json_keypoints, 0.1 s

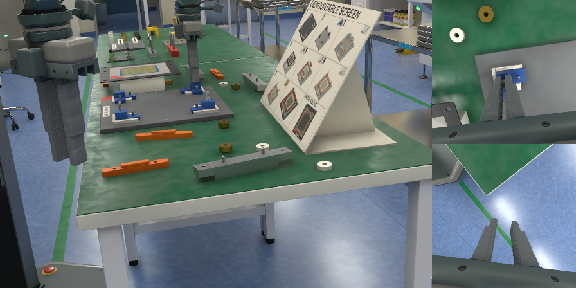R 481 -449 129, 0 0 -100, 94 -33 0, 26. L 408 377 53, 0 0 -100, 44 -90 0, 6. Base. Camera 896 -1095 385, -27 90 -33, 96 26 -7
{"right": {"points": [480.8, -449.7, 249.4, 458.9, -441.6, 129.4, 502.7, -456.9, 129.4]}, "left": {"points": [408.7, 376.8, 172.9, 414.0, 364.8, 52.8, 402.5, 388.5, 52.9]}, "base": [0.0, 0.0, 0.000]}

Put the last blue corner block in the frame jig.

{"right": {"points": [480.9, -449.2, 249.5, 459.0, -441.2, 129.6, 502.8, -456.5, 129.5]}, "left": {"points": [407.9, 377.7, 172.0, 417.2, 359.2, 52.1, 399.5, 395.6, 52.0]}}
